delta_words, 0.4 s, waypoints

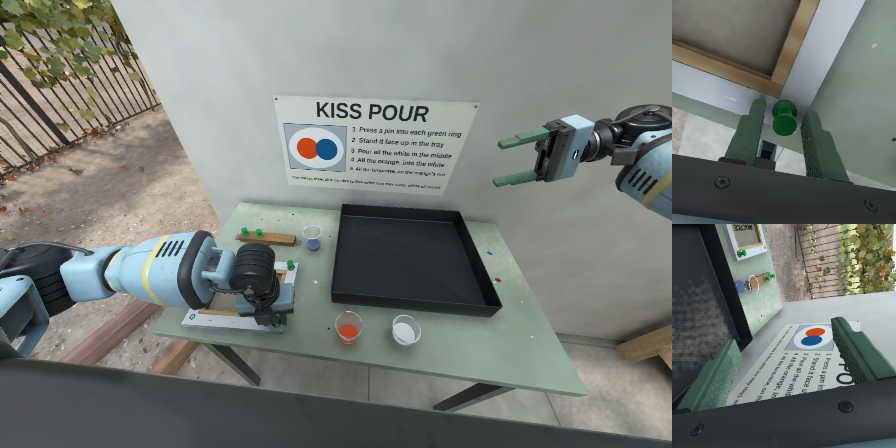R 348 233 421, -94 34 7, -34 -94 2, 80. L -147 541 229, -1 100 -1, 100 1 8, 32. Base. Head 6 44. Camera 579, 0 69 72, 100 0 0

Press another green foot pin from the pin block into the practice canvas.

R right 0 L left 14 up 46 away 36 open 6 B500500500 E501500
